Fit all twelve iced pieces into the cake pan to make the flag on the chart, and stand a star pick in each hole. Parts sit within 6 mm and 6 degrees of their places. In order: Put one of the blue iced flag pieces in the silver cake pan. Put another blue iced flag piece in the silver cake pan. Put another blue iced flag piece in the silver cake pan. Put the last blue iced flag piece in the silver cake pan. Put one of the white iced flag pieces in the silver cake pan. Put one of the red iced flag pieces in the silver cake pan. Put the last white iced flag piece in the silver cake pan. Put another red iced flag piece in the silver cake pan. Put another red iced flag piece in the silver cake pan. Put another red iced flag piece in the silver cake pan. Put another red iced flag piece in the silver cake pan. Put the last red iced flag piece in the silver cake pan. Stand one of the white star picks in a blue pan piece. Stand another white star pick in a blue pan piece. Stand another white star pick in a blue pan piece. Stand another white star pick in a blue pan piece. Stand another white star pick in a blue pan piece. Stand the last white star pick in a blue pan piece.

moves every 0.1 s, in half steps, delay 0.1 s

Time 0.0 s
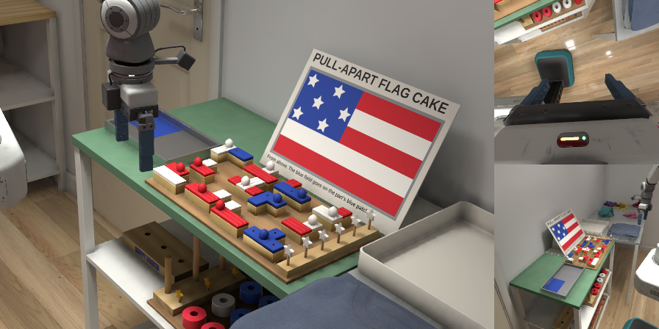C527 R461637523500600500545500411110e396517552

hold
B504500500
B514500500
B525500500
B533500500
B537500500
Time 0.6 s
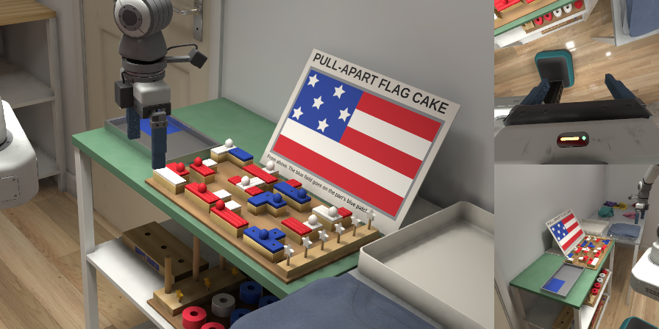C527 R469637527500600500545500411110e404517556

B535500500
B527500500
B514500500
hold
hold
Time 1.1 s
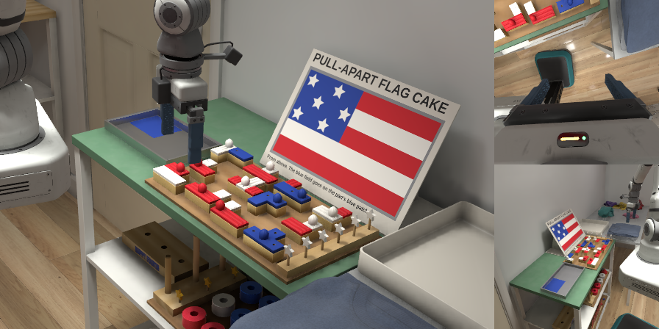C527 R479637532500600500545500411110e414517561

hold
hold
hold
hold
hold
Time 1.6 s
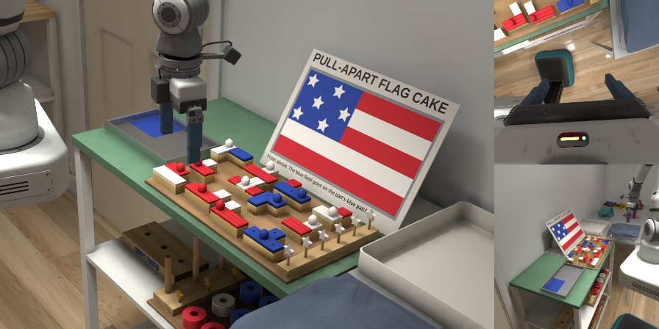C527 R479637532500600500545500411110e414517561

R512514507500512500460
R527532514500526500460
R546554523500544500460
R558568530500556500460
R566578536500564500460
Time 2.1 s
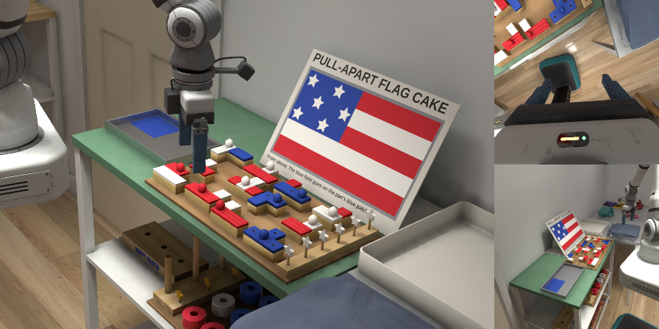C527 R487647537500600500518500402090e426521559

R573584537500570500460
R575586539500572500460
R575586539500572498462
R573586537500572498500
R571586538500570498500
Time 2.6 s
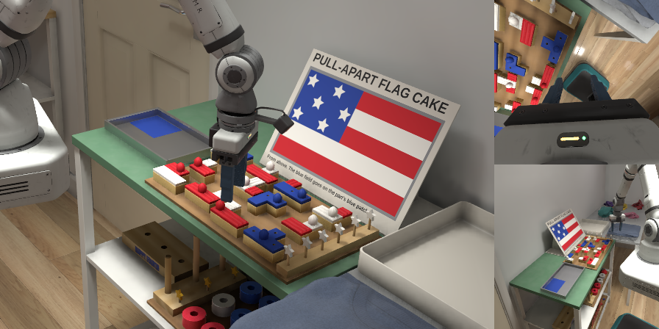C527 R506669547499600500456499410045e451536558

R564582534500562498500
R554572529500552498500
R535556518500536498500
R521538509500522498500
R510520503
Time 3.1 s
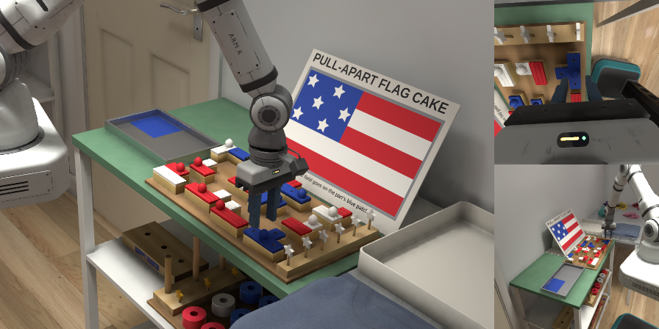C527 R518686553500600500424499435034e466550560

hold
hold
hold
R498512500502500500500
R496524500
R498528500
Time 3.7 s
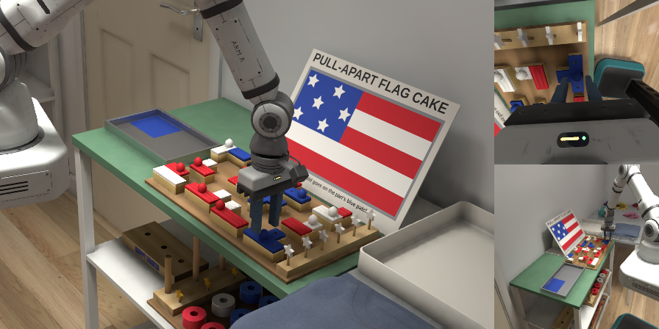C527 R518689553500600500423500436034e468552560

R498522500
R500512500
hold
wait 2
R500500500500500500466
hold
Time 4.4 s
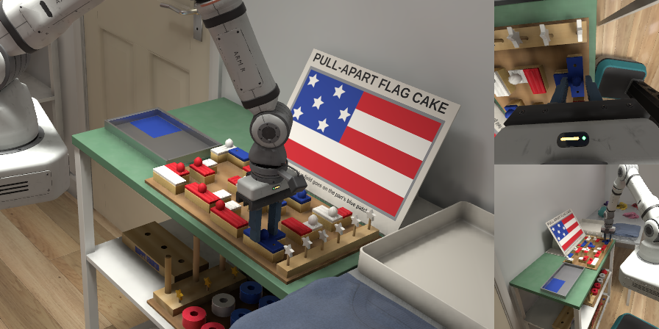C527 R518692553500600500423500436034e470554560

hold
hold
hold
hold
R500490500
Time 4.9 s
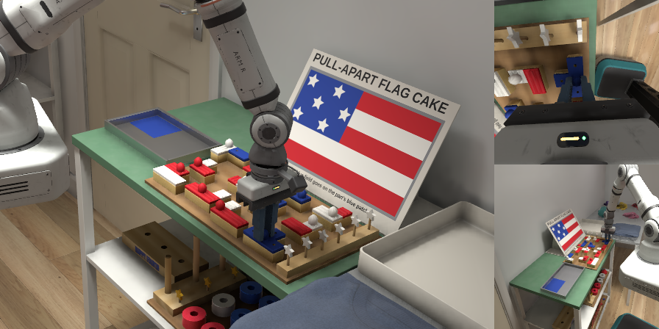C527 R518692553500600500423500436017e470554560

R500472500
R500450500
R498432500
R489430523500486500500
R472440564500462500500
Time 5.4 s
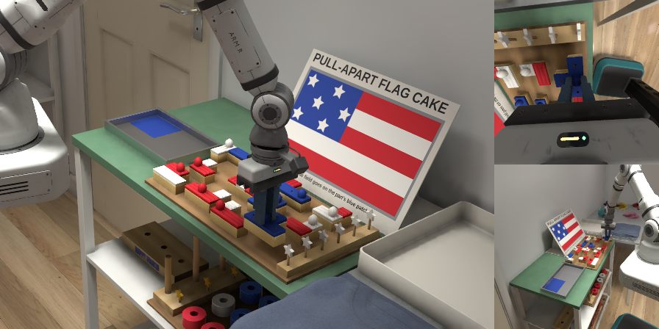C527 R517680555500600501426501433017e463545561

R458460601500442502500
R451482617500432502500
R448496620500428500500
R448500622500426500500
R448498624502426500500
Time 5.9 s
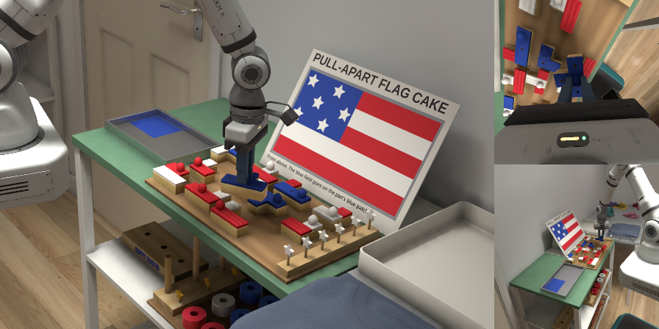C527 R505674583500600499476500403017e454537578

R448500624502426502500
R448500622502426502500
R448500622500426500500
R448500624502426500500
R448500624502426500500
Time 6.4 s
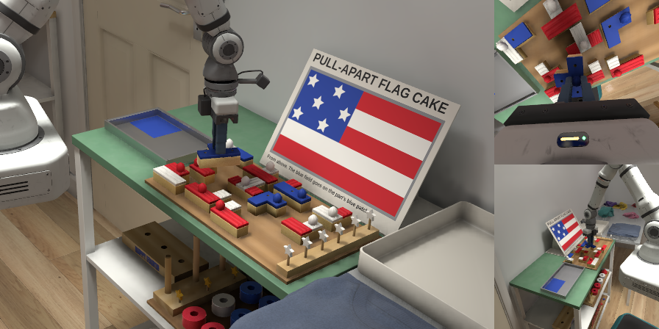C527 R491674615500600499541499409017e447535596

R448500624502428502500
R448500624500428502500
R450502623500426500500
R450502623502426500500
R450500623502426502500
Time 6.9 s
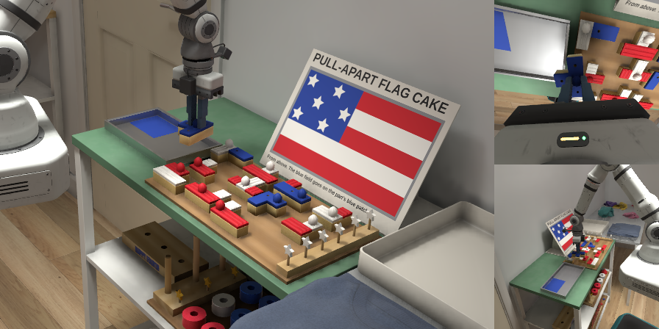C527 R477674647500600499589499454017e439537614

R448500624502428502500
R448500624502428500500
R448500624502426500500
R450500621500426500500
R450500623500428500500
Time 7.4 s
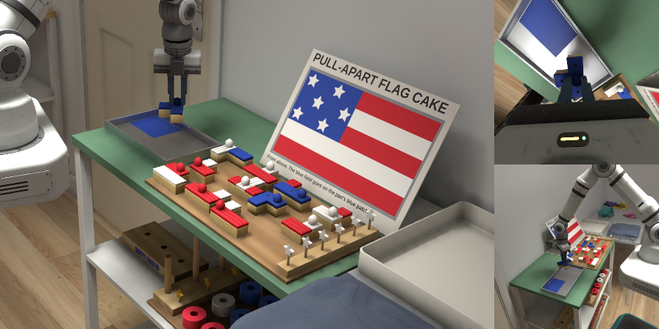C527 R463674679500600499598500518017e430543630

R451504617502432502500
R457510603502438502500
R467516578502452500500
R479524551502470500500
R490522527502486500500
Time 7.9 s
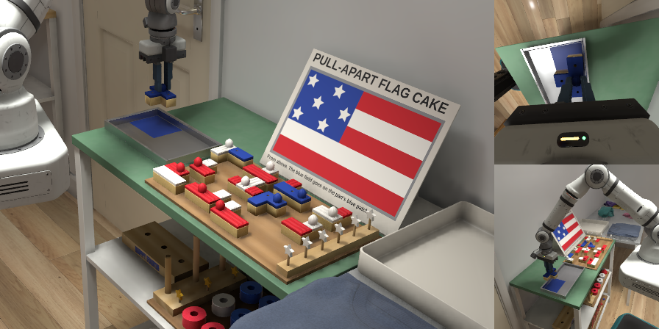C527 R453678702500600500578500562017e425552643

R497512510500494500500
hold
R500498498
hold
hold
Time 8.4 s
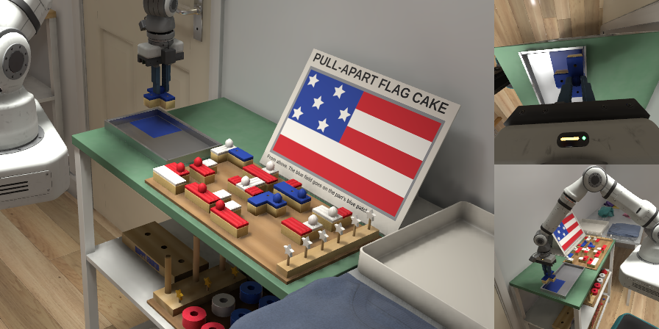C527 R452679703500600500577500564017e425554644

R502516500
R502532500
R502538500
R502534500
R500530504
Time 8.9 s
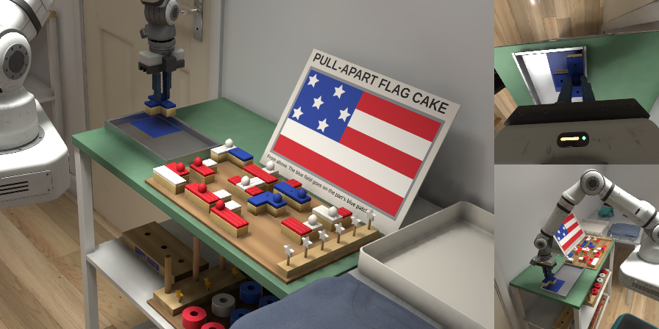C527 R453686703500600500577500564017e426558647

R501530508
R500530506
R500528502
R500516500
R500506500
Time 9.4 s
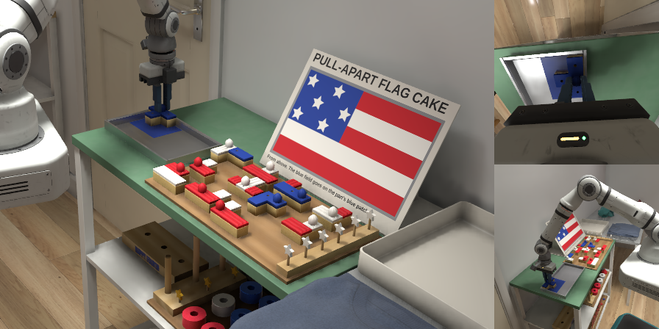C527 R453693704500600500577500564017e427563650

hold
hold
R500502500500500500517
hold
hold
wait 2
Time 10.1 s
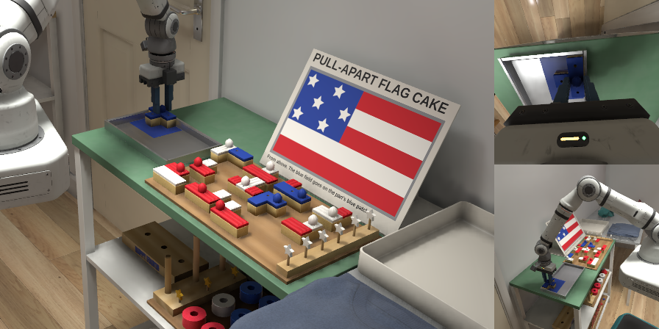C527 R453693704500600500577500564034e427563650

hold
R500486500
R500462500
R509448485
R523452458
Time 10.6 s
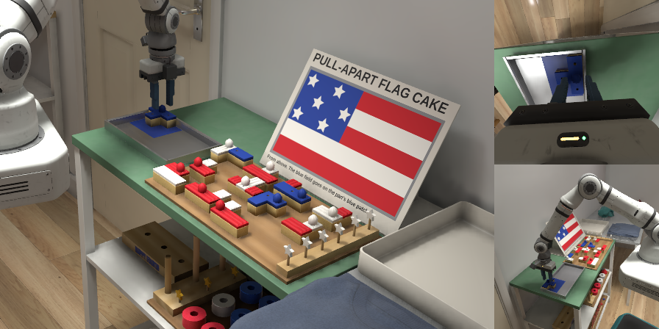C527 R454687704500600500577500564034e427559647

R542468429
R556482410
R562492398
R565498396
R565500396500500500500
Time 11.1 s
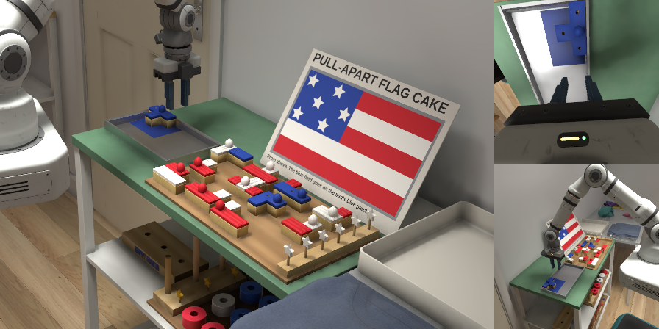C527 R468682681500600500577500564034e435550634

R563500396
R563500396
R563500396
R563500396
R563500396
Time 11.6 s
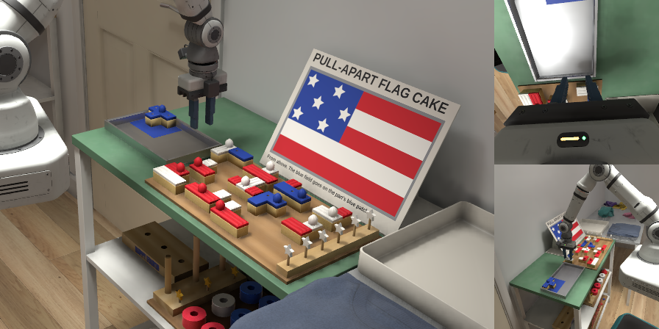C527 R485683654500600501577500564034e446546620

R563500396
R565498396
R565498396
R565500396
R563500396
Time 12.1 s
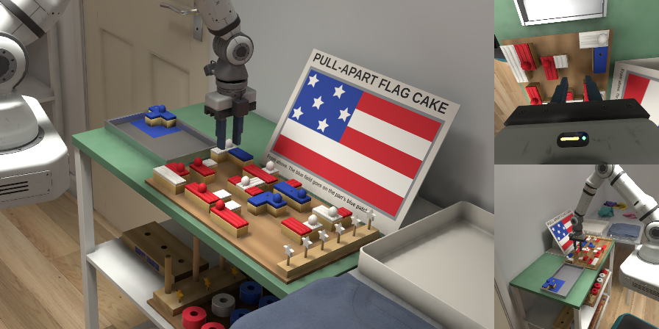C527 R502682627500600500577500564034e456546604

R563500396
R563500396
R563500396
R562502402
R554506412
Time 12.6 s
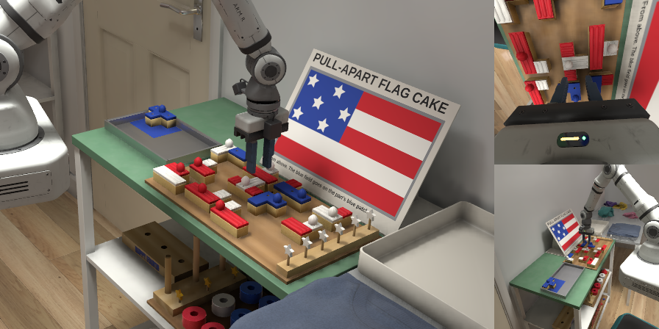C527 R519683600500600500577500564034e465549588

R542512433
R529516456500500500500
R514516475
hold
R500502498
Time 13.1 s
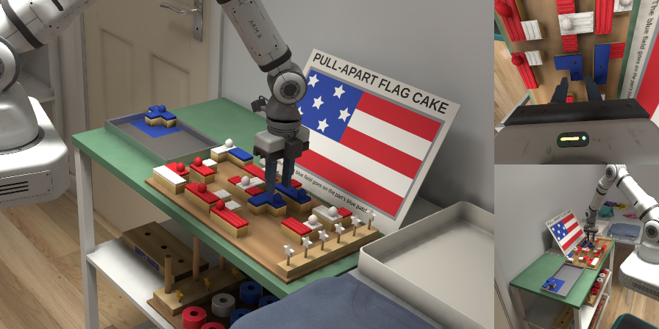C527 R526686590500600501577500564034e469553582

hold
hold
R500516500
R500530500
R500534500
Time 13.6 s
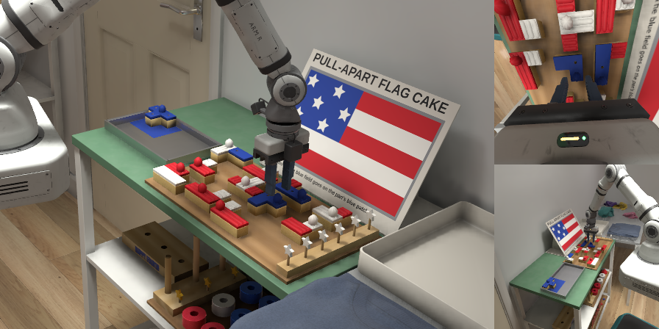C527 R525689590500600500577500564034e471555582

R500524500
R498512500
hold
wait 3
R500500500500500500466
hold
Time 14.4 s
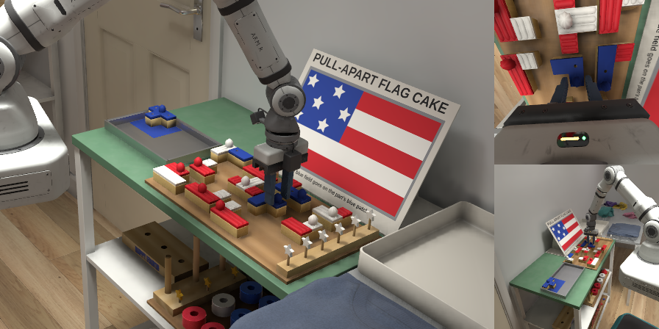C527 R525692590500600500577500564034e472558582

hold
hold
hold
hold
R500488500
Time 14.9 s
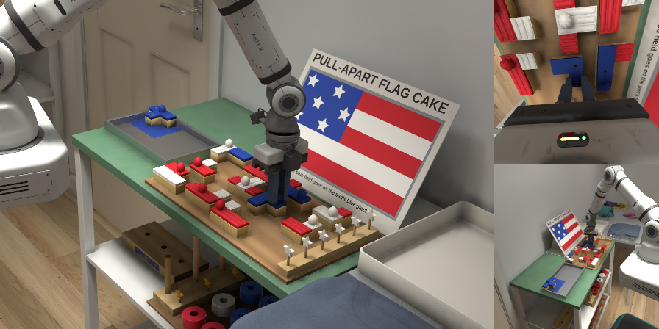C527 R525692590500600500577500564017e472558582

R500470500
R500450500
R498434500
R485432519500516500500
R457440553498544500500
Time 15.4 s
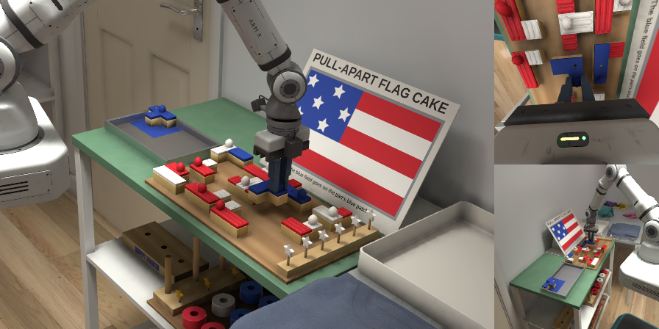C527 R525681590500600500577500563017e466549582

R433460582498570500500
R422480599500584500500
R418494601500588502500
R418500601500588502500
R418500603500590500500
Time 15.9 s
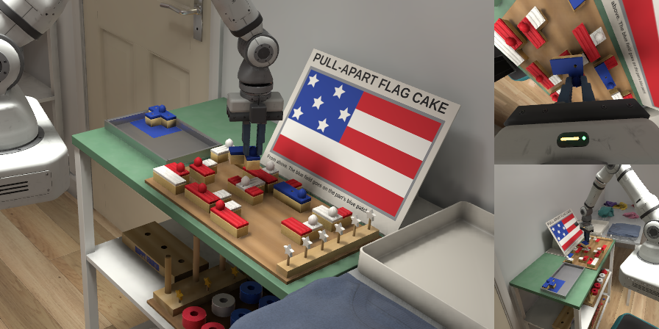C527 R507674612500600499600500502017e454540596

R418500603502590500500
R416500604502590500500
R418500603502590500500
R418500603500590502500
R418500601502590502500
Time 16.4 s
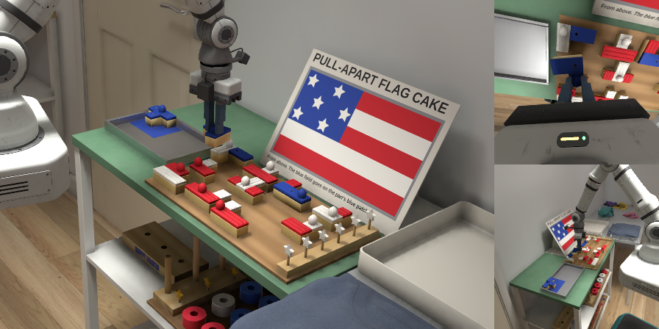C527 R486674639501600499571499429017e442538611

R418502601502590500500
R416500604500590500500
R417500606500590500500
R419500605502590500500
R420500603502588500500
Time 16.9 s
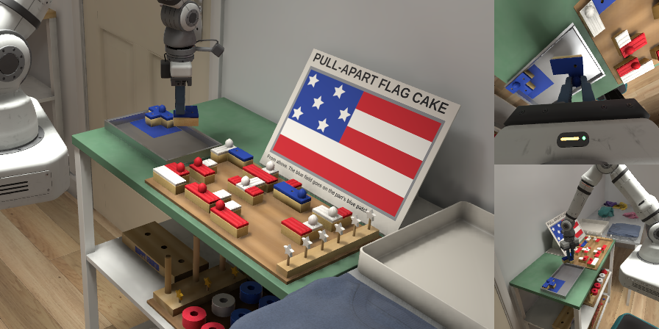C527 R464674665501600499498499400017e430539625

R420500603502588502500
R422506597502584502500
R432512589502576500500
R446518568500560500500
R467524542500538500500
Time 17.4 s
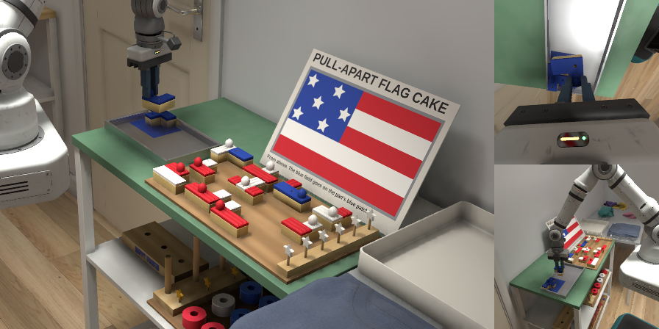C527 R444676689500600500432500427017e420545638

R483522521502520502500
hold
R500502502500502500500
hold
hold
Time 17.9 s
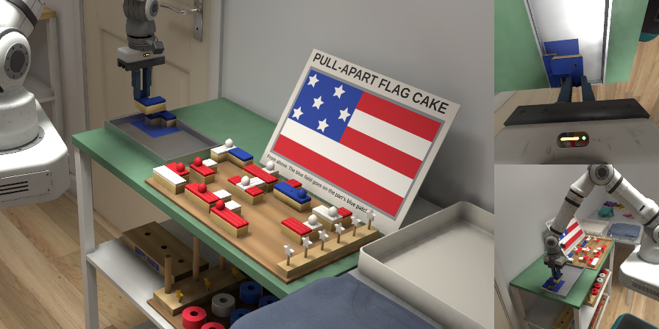C527 R441679694500600500423500436017e419547641

hold
R500516498
R500530498
R500538500
R500534502
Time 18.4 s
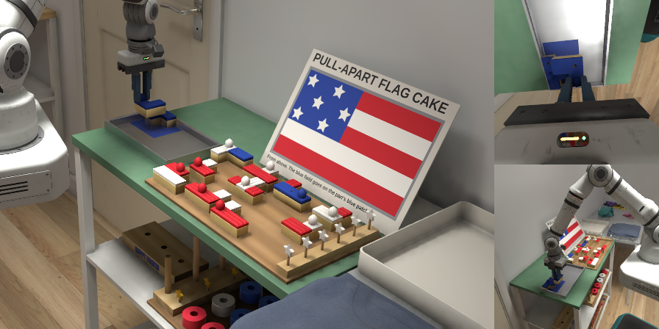C527 R441683693500600500423500436017e420550643

R500530504
R501530508
R501530508
R500528502
R500516500502500500500
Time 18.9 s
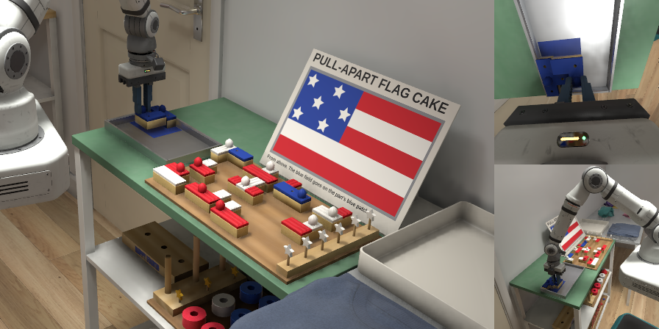C527 R441692695500600500423500436017e422556647

R500506498
hold
hold
R500502500500500500517
hold
hold
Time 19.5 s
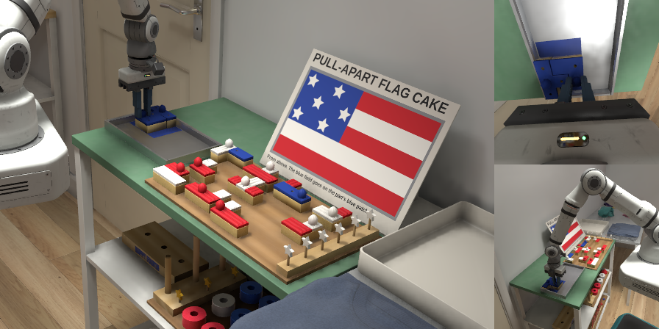C527 R441693695500600500423500436019e422556647

hold
hold
hold
R500486500
R500462500
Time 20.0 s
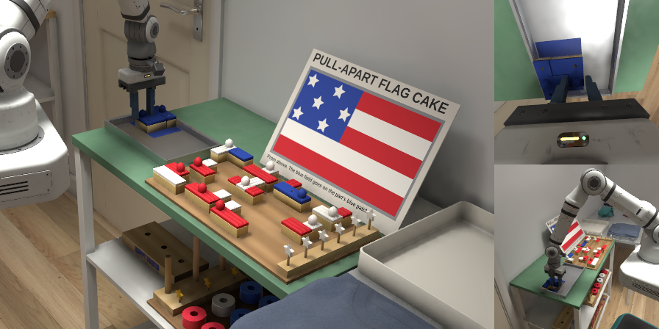C527 R441693695500600500423500436034e422556647

R513448489500490500500
R536452474500470500500
R563466454500450500500
R582482441498434500500
R594492432498426500500
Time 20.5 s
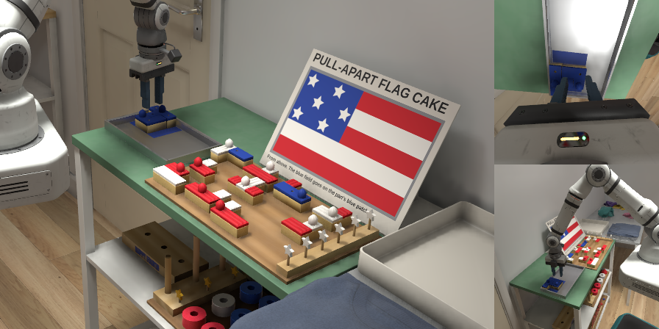C527 R453683687500600500447500415034e427548638

R596500430500422500500
R596500430500422500500
R596500430500422500500
R598500432500422500500
R598500432500422500500
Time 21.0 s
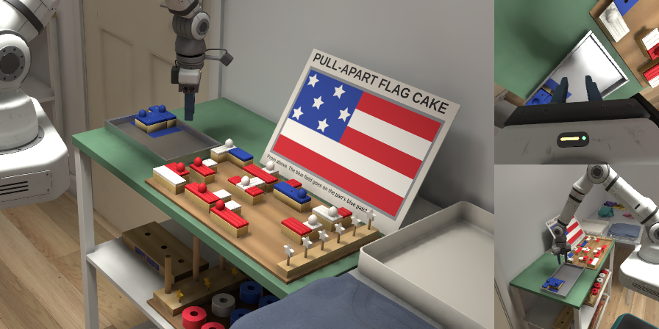C527 R478683669499600501514501401034e442549627

R592502434500426498500
R580506441500434498500
R563512456498448498500
R542518471498466498500
R521516485500482500500
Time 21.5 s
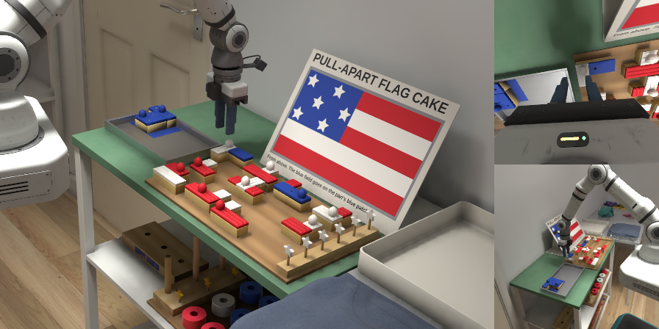C527 R497685656500600500561500421034e453552620

R508508493500492500500
hold
hold
hold
R500516498
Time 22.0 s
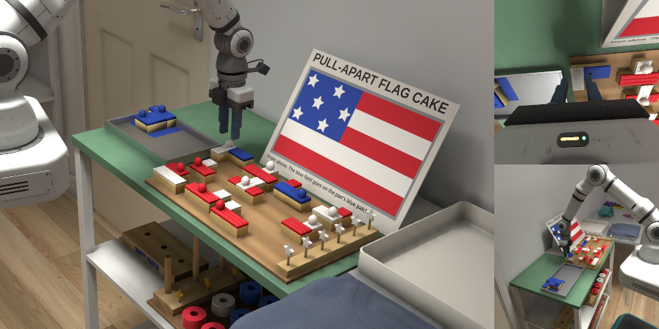C527 R498686655500600500564500423034e454553620

R500530498
R500534500
R502524502
R500512500
hold
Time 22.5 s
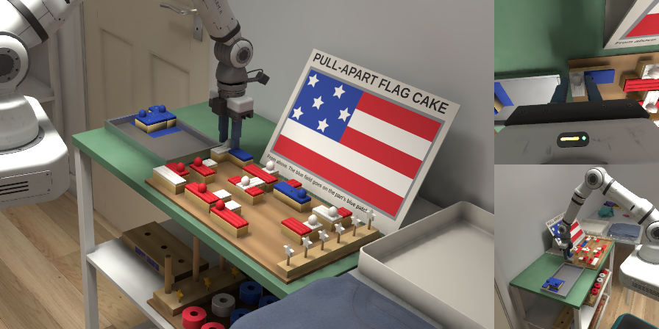C527 R498693655500600500564500423034e456558622

hold
hold
hold
R500500500500500500466
hold
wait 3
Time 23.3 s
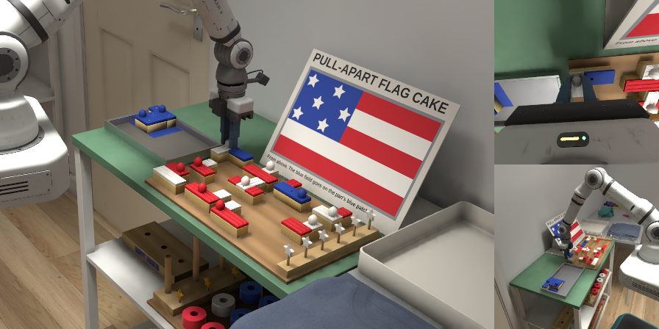C527 R499693655500600500564500423017e456558622

hold
R500488500
R500470500
R498450500
R498434498
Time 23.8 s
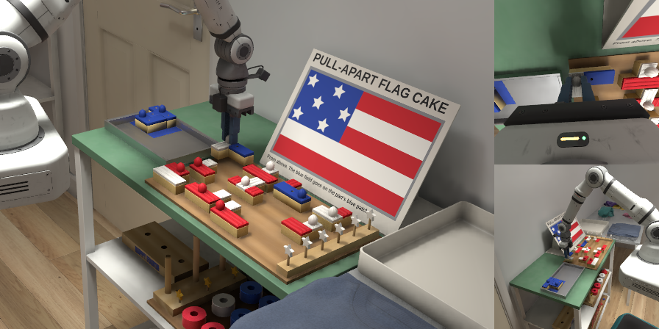C527 R498687655500600500564500423017e454554620

R479432513500486500500
R440440536500462500500
R407460556500440500500
R390480565500430500500
R388494567500426502500
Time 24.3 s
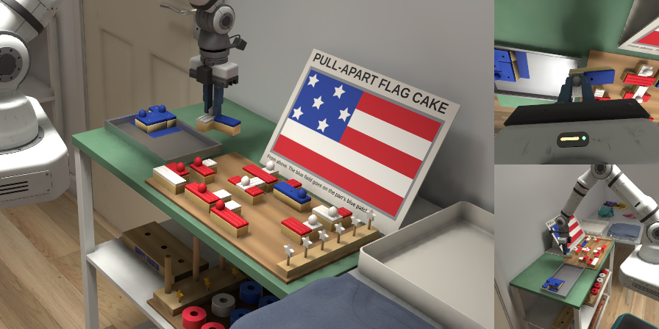C527 R482674664501600500587500451017e441544622

R386500569500426502500
R386500571500426500500
R386500569500424500500
R386500569500424502500
R386500569500426502500
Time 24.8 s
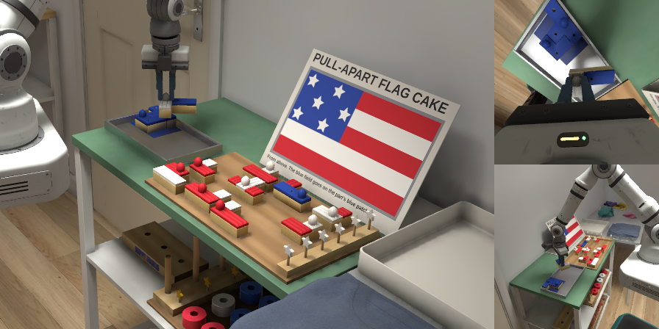C527 R449674684500600499597500524017e424542633

R394504565500430502500
R406510558502438500500
R427518545502452500500
R454524529500468502500
R477520514500484502500
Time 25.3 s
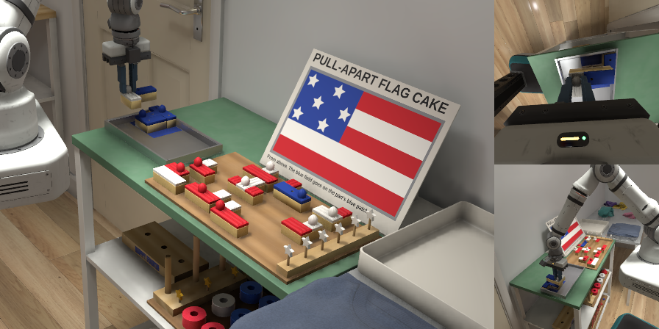C527 R430678695501600500578500562017e413545641

R492510505
R498502500
R500500500500500500500
hold
R500508500
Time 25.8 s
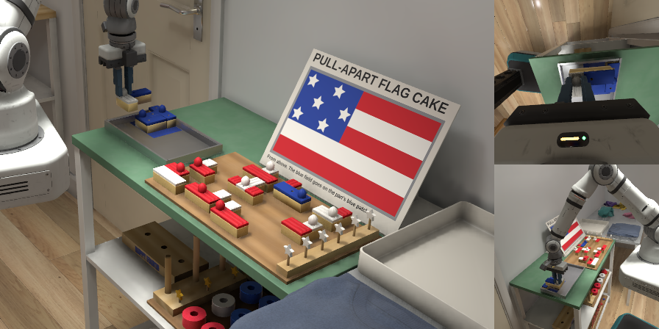C527 R429679696500600500577500564017e413546642

R500524500
R500536500
R500536500
R504532500
R508528499
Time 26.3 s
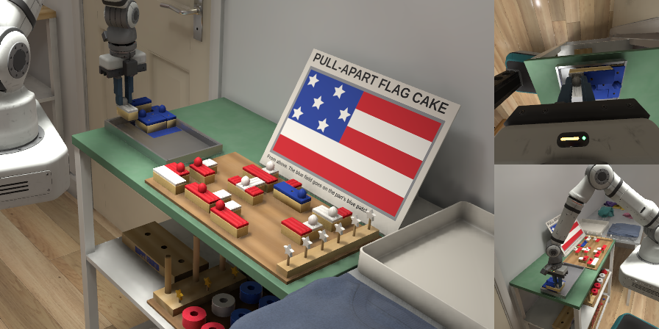C527 R429687696500600500577500564017e414551646

R508530499
R504530500
R500524500
hold
hold
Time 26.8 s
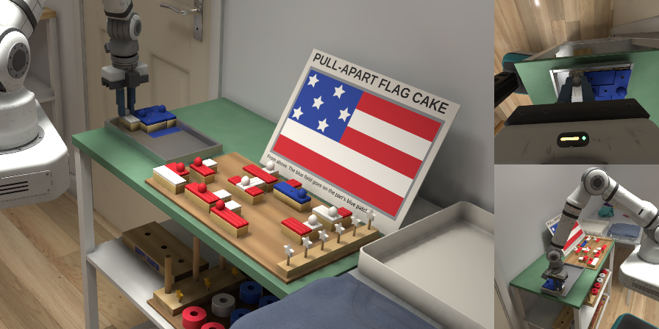C527 R431693696500600500577500564017e416555649

R500500500500500500517
hold
hold
hold
R500496500
